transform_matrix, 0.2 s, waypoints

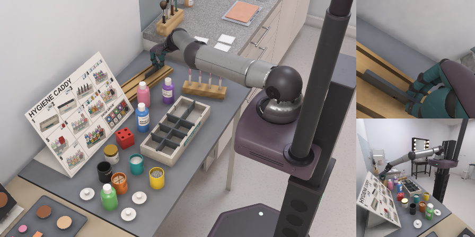R 724 -333 42, 3 0 -100, 98 -20 3, 3, tips 15 37 125, 24 55 126, 6 55 126, -10 40 66, -21 39 60. Base. Camera -170 1067 1357, 35 -61 -71, -87 -49 0
matrix: 0.198 0.980 0.026 0.724 0.980 -0.198 -0.001 -0.333 0.004 0.025 -1.000 0.042; gripper: 0.003; thumb: 0.015 0.037 0.125; index: 0.024 0.055 0.126; middle: 0.006 0.055 0.126; ring: -0.010 0.040 0.066; little: -0.021 0.039 0.060
base: 0.000 0.000 0.000

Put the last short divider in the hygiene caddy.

matrix: 0.198 0.980 0.025 0.724 0.980 -0.198 -0.001 -0.333 0.004 0.025 -1.000 0.042; gripper: 0.000; thumb: 0.017 0.054 0.119; index: 0.023 0.051 0.124; middle: 0.006 0.050 0.123; ring: -0.010 0.040 0.063; little: -0.020 0.039 0.056
